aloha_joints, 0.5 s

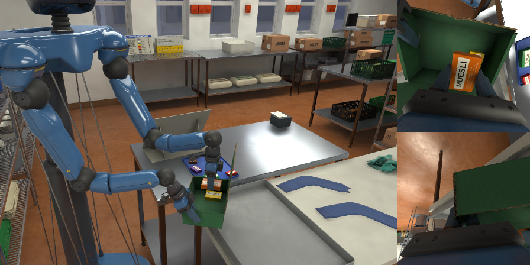R joints -29 14 84 -8 -63 15, 588 34 88, 55 16 -82, -27 96 1, 13. L joints -3 26 85 0 -111 18, 583 191 158, 1 1 -100, -26 97 1, 54. Torso joints 828. Base. Camera 1000 -836 927, -39 82 -42, 90 43 2
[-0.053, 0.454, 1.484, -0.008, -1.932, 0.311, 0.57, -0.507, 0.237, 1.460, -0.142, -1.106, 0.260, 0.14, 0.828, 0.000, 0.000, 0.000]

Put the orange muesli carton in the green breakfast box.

[-0.103, 0.477, 1.210, 0.002, -1.689, 0.367, 0.51, -0.504, 0.235, 1.462, -0.135, -1.102, 0.258, 0.08, 0.829, 0.000, 0.000, 0.000]
